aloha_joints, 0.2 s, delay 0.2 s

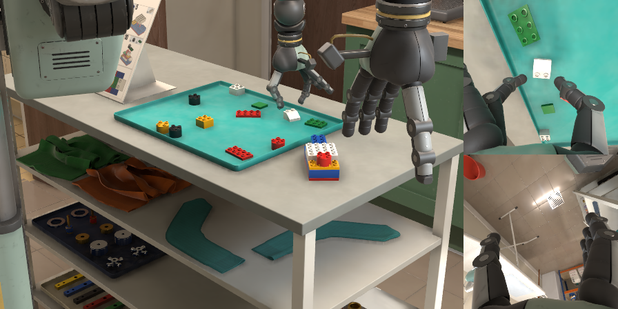R joints 3 130 -12 106 -70 36 17, 383 -550 345, 0 0 -100, 0 100 0, 126, tips 0 -75 145, 23 74 147, 0 74 147, -23 74 147. L joints 91 42 -118 66 -63 10 127, 624 396 54, 4 1 -100, -98 -18 -4, 42, tips 0 31 145, 23 -103 129, 0 -30 147, -23 -102 130. Torso joints 815. Base. Camera -42 -1297 702, 26 88 -40, 96 -29 -1
[1.597, 0.725, -2.064, 1.144, -1.102, 0.181, 2.217, 0.34, 0.000, 0.031, 0.145, 0.023, -0.103, 0.129, 0.000, -0.030, 0.147, -0.023, -0.102, 0.130, 0.052, 2.273, -0.203, 1.848, -1.220, 0.635, 0.301, 1.00, 0.000, -0.075, 0.145, 0.023, 0.074, 0.147, 0.000, 0.074, 0.147, -0.023, 0.074, 0.147, 0.815, 0.000, 0.000, 0.000]

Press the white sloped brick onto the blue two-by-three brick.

[1.596, 0.721, -2.063, 1.143, -1.103, 0.181, 2.218, 0.34, 0.000, 0.031, 0.145, 0.023, -0.103, 0.129, 0.000, -0.030, 0.147, -0.023, -0.104, 0.128, 0.051, 2.273, -0.203, 1.847, -1.220, 0.635, 0.301, 1.00, 0.000, -0.075, 0.145, 0.023, 0.074, 0.147, 0.000, 0.074, 0.147, -0.023, 0.074, 0.147, 0.815, 0.000, 0.000, 0.000]
